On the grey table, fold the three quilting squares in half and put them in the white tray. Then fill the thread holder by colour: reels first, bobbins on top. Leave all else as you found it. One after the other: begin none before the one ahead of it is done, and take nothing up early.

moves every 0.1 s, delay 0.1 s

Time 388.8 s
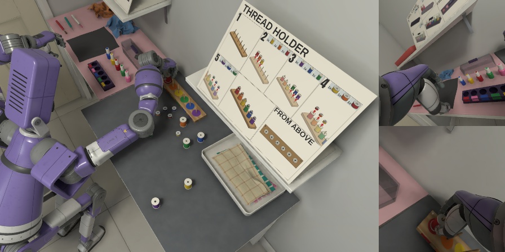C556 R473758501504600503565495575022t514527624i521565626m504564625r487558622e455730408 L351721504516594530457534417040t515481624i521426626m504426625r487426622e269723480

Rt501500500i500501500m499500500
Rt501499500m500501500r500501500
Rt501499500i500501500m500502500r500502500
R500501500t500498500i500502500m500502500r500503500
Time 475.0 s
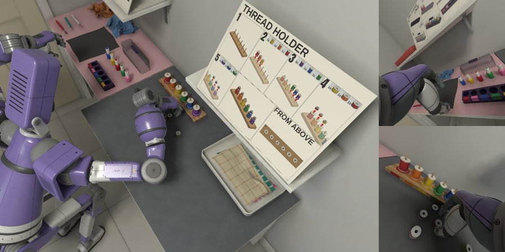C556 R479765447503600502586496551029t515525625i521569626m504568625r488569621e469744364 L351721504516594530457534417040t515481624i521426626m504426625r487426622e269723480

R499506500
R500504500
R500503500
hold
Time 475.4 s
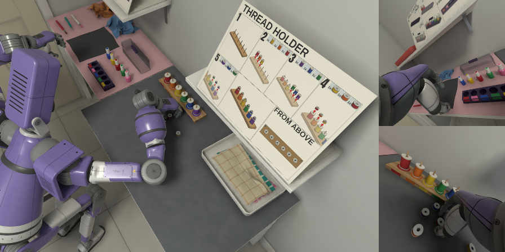C556 R478768447503600502586496551029t515525625i521569626m504568625r488569621e469745363 L351721504516594530457534417040t515481624i521426626m504426625r487426622e269723480

Rt500506500i500494500m500495500r499495500
hold
Rt500506500i500493500m500495500r500495500
Rt500507500i500493500m500495500r500495500
Rt500507499i500493499m500495500r500495500
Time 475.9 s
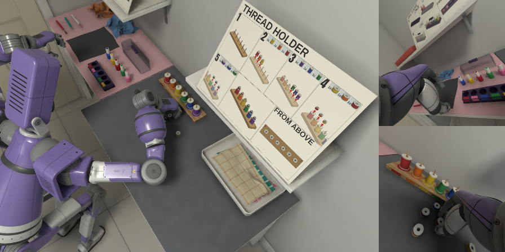C556 R478767447503600502586496551020t515528625i521563626m504564625r487564621e469745363 L351721504516594530457534417040t515481624i521426626m504426625r487426622e269723480

Rt500508499i500493499m500495500r500495500
Rt500503499i500499500m500495500r500495500
Rt501508498i500497499m500499499r500493500
Rt501512496i499495498m500499498r500495500
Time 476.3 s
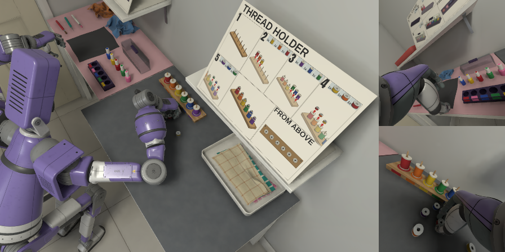C556 R478767447503600502586496551014t515530625i521558626m504559626r487558622e469745363 L351721504516594530457534417040t515481624i521426626m504426625r487426622e269723480

Rt501516495i499493497m500498498
hold
Rt501513496m500496498
hold
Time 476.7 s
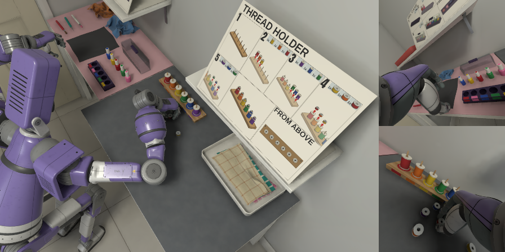C556 R478768447503600502586496551012t515532624i521558625m504560625r487553622e469745363 L351721504516594530457534417040t515481624i521426626m504426625r487426622e269723480

hold
R501500500
R501498500
R500495500
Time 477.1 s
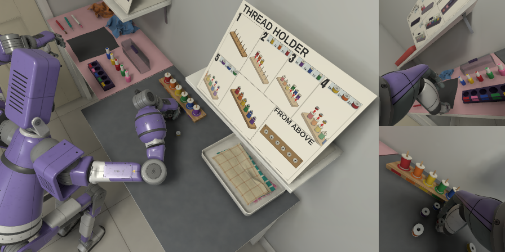C556 R478768447503600502586496551012t515532624i521558625m504560625r487553622e469745363 L351721504516594530457534417040t515481624i521426626m504426625r487426622e269723480

R500492500t501509498i500494498m500496499
R499490501
R499488502500499500500
R498484504
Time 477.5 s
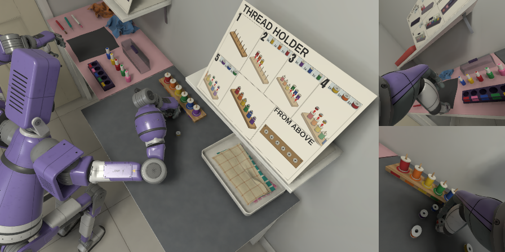C556 R478765447503600502586496551012t515532625i521558625m504560625r487553622e469744364 L351721504516594530457534417040t515481624i521426626m504426625r487426622e269723480

R498482506
R497481507500499500500
R497483508
R497483512500498500500
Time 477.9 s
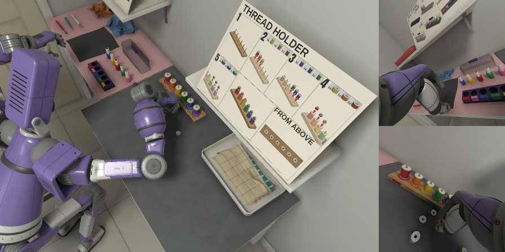C556 R477758450503600502585496552012t515532625i521558625m504560625r487553622e469742368 L351721504516594530457534417040t515481624i521426626m504426625r487426622e269723480

R496484517500497500500
R495484523500496500500
R494485529500494500500
R493487533500494500500
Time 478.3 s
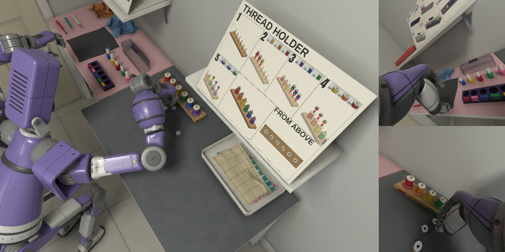C556 R476751457503600502583497556012t515532625i521558625m504560625r487553622e468739377 L351721504516594531457534417040t515481624i521426626m504426625r487426622e269723481

R493488535500494500500
R495491534501494499500
R496494533501494499500
R497498531500495500500t501511497
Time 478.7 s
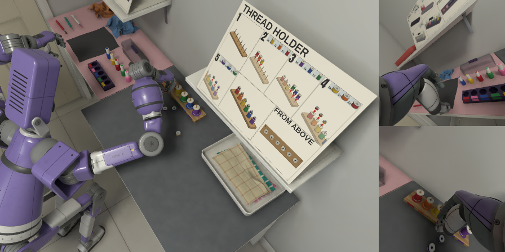C556 R473745471503600502577497563012t515532625i521558625m504560625r487553622e465735390 L351721504516594530457534417040t515481624i521426626m504426625r487426622e269723481

R498499530500495500500t500510497
R499500531501495500500t500509498
R500500531501495500500t501510497m501496498
R500500529501496499500t501512497i499493498
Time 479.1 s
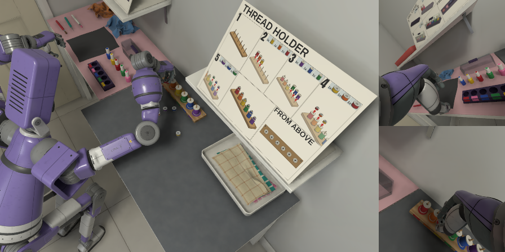C556 R472745484502600502572497569012t514532625i521558625m504560625r487553622e460733400 L351721504516594531457534417040t515481624i521426626m504426625r487426622e269723481

R500500527501497499500t501513497m501495498
R501501523500498500500
R502501519500498500500i500492497
R502501515
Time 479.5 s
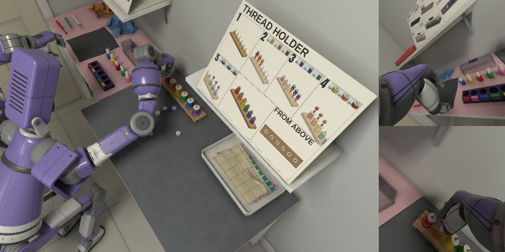C556 R472745496502600502569497572012t514532625i521558626m504560625r487553622e454730409 L351721504516594531457534417040t515481624i521426626m504426625r487426622e269723481

R501502511
R501503508t501509497i499495498m500496498
R501503506
hold
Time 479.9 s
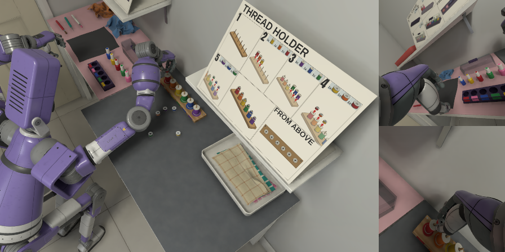C556 R473746501502600502568497573012t514532625i521557625m504560625r487553622e451729413 L351721504516594530457534417040t515481624i521426626m504426625r487426622e269723481

Rm500497499
hold
hold
R500501501
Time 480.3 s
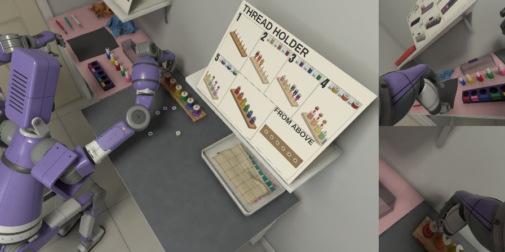C556 R473746501502600502568497573012t514532625i521558625m504560625r487553622e450729413 L351721504516594530457534417040t515481624i521426626m504426625r487426622e269723480

R500502501
R500502501
R500502501
R500502501
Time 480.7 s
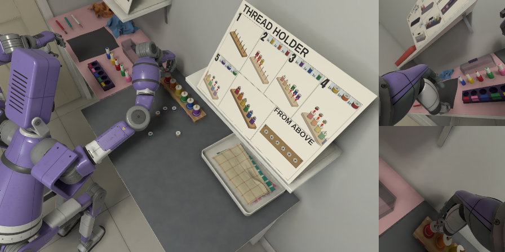C556 R473747502502600502568497573012t514532625i521558625m504560625r487553622e450730414 L351721504516594530457534417040t515481624i521426626m504426625r487426622e269723480

R500503500
R500503500
R500503500
R500503500
